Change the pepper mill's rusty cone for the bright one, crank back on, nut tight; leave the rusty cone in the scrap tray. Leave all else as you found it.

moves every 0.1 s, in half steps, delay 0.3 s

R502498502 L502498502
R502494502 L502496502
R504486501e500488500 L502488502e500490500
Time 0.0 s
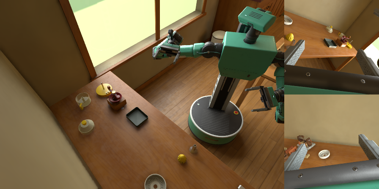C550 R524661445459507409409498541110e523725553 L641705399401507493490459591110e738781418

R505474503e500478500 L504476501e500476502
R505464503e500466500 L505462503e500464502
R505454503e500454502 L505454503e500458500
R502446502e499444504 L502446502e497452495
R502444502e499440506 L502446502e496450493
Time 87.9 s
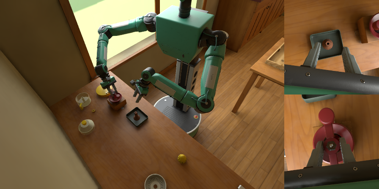C550 R430753466531589466426499432034e415682576 L476732431455588483464500593046e579708398

hold
R502500500
R502504500
R502506500
R502504502
hold
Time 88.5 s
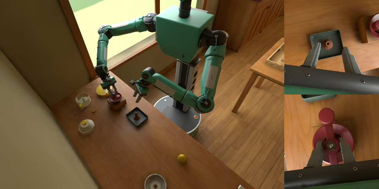C550 R430754466530589466426500432034e415682575 L476732431455588483464500593046e579708398

hold
R504502501500500500514
hold
hold
hold
R502492500
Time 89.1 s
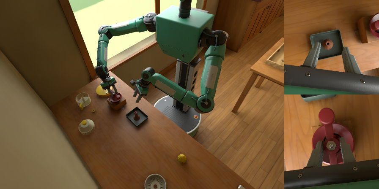C550 R430755466530589466426499432035e415683575 L476732431455588483464500593046e579708398

R502482500
R502468500500496502496
R504454501499492504500
R504442501497488507500
R502438502498482509500
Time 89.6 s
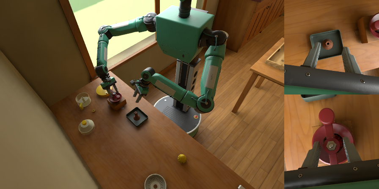C550 R430755466531589466426500432048e415682575 L476732431455588483464500593046e579708398

R502442500495482507500e495476495
R502458500497486505500
R502474500499492504500
hold
hold
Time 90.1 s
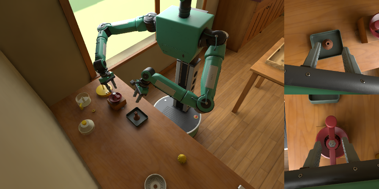C550 R430741466529590468435494424044e414677576 L476732431455588483464500593046e579708398

hold
hold
R491498496497486505500
R479498490496474509500
R470498486496466511500
R468498487494464512500
